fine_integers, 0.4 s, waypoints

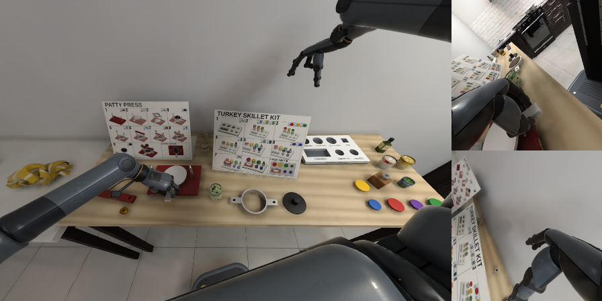R 620 -467 406, 0 0 -100, 96 27 0, 96, tips 17 -13 122, 29 106 123, 6 107 125, -13 41 67. L 468 134 57, 3 -4 -100, 29 96 -3, 18, tips 17 -30 123, 25 -64 124, 6 -64 125, -14 -43 56. Base. Camera 127 -21 647, 65 -18 -74, -27 -96 0
61977,-46720,40554,-18907,-25015,1,9600,1682,-1290,12186,2907,10604,12347,560,10706,12459,-1314,4066,6676,46780,13415,5698,4496,30766,-513,1767,1675,-2975,12330,2508,-6413,12417,560,-6371,12450,-1357,-4295,5622,0,0,0

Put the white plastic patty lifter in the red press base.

61960,-46692,40576,-18909,-25018,3,9600,1682,-1267,12195,2905,10593,12351,560,10697,12462,-1304,4069,6668,46758,13528,4837,4675,30692,-535,278,1993,-6030,11080,2403,-4977,11948,560,-4481,11470,-1341,-4251,5660,1,0,-3
